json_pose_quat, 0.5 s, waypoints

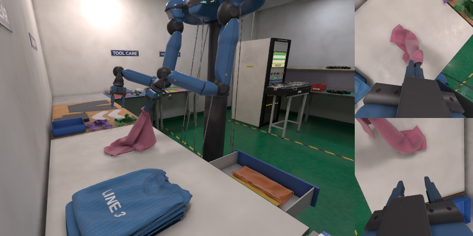R 493 -308 1012, 22 22 -95, 97 -11 20, 55. L 420 -42 1032, 25 -43 -87, -89 -46 -2, 4. Base. Camera 898 840 1278, -59 -75 -29, -78 62 -1
{"right": {"position": [0.493, -0.308, 1.012], "rotation": [0.006, -0.729, -0.666, -0.157], "gripper": 0.055}, "left": {"position": [0.420, -0.042, 1.032], "rotation": [0.125, 0.823, -0.506, 0.226], "gripper": 0.004}, "base": [0.000, 0.000, 0.000]}

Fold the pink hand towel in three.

{"left": {"rotation": [0.125, 0.824, -0.505, 0.226], "gripper": 0.000}}
